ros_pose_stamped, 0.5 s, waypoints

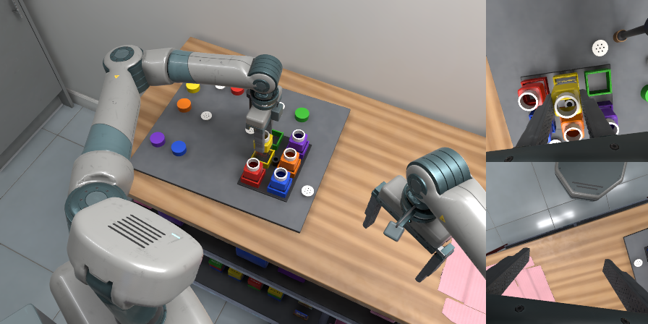R 509 -115 1098, 0 0 -100, 0 100 0, 128. L 551 351 907, 0 0 -100, 87 50 0, 43. Base. Camera 68 -253 1958, 31 46 -83, 81 -59 -2
right_pose: {position: {x: 0.5094, y: -0.1149, z: 1.0980}, orientation: {x: 0.000, y: -1.000, z: 0.001, w: 0.001}}
right_gripper: {position: 0.1280}
left_pose: {position: {x: 0.5510, y: 0.3512, z: 0.9073}, orientation: {x: -0.501, y: -0.866, z: 0.000, w: 0.000}}
left_gripper: {position: 0.0430}
base: {forward: 0.0000, left: 0.0000, turn_left: 0.000}

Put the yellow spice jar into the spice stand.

right_pose: {position: {x: 0.5096, y: -0.1150, z: 1.0979}, orientation: {x: 0.000, y: -1.000, z: 0.002, w: 0.001}}
left_pose: {position: {x: 0.5514, y: 0.3513, z: 0.8690}, orientation: {x: -0.501, y: -0.866, z: 0.000, w: 0.001}}
left_gripper: {position: 0.0369}
